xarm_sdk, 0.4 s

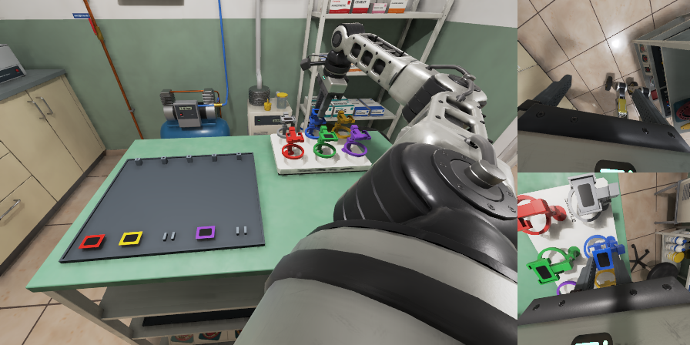R 299 -717 1009, 20 -12 -97, 61 -76 23, 30. L 420 358 1068, 0 0 -100, 0 -100 0, 110. Base. Head -55 40. Camera 89 -70 1283, 44 -63 -64, -82 -57 0
right.set_servo_cartesian([298.9, -717.3, 1008.7, 166.9, -4.5, 40.1])
right.set_gripper_position(231)
left.set_servo_cartesian([420.4, 358.4, 1068.4, 179.9, -0.1, 0.0])
left.set_gripper_position(850)
base.move(0.0, 0.0, 0.0)
head.move(-54.9, 39.8)

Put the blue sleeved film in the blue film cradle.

right.set_servo_cartesian([297.5, -716.3, 996.7, 166.8, -5.3, 39.6])
right.set_gripper_position(154)
left.set_servo_cartesian([420.2, 358.5, 1068.5, 179.9, -0.1, 0.0])
